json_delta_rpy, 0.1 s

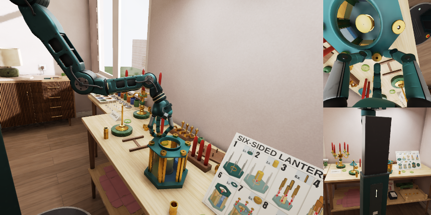R 439 -338 177, -1 0 -100, -38 92 1, 33, tips 0 -25 152, 21 12 152, -22 13 152. Base. Camera -92 -797 544, 72 62 -33, 67 -73 9

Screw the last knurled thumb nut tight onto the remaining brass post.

{"arm": {"rotation": {"roll": -0.1, "pitch": -0.3, "yaw": 0.9}, "grip": 0.23}}
